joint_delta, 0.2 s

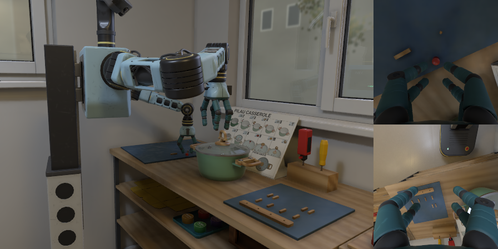R joints 72 78 -59 132 -84 103 143, 354 -279 290, 0 0 -100, 0 100 0, 65, tips 19 -41 131, 19 40 131, -19 40 131, -19 -40 131. L joints 58 53 -77 80 -107 74 8, 502 331 45, 0 0 -100, 94 -33 0, 28, tips 19 22 131, 19 -22 131, -19 -22 131, -19 22 131. Torso joints 745. Base. Camera -91 -1147 446, 37 92 -16, 93 -37 1

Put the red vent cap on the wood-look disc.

R500500500501500500500500t500500500i500500500m500500500r500500500 L485485494476491477495501t500500500i500500500m500500500r500500500 B500500500
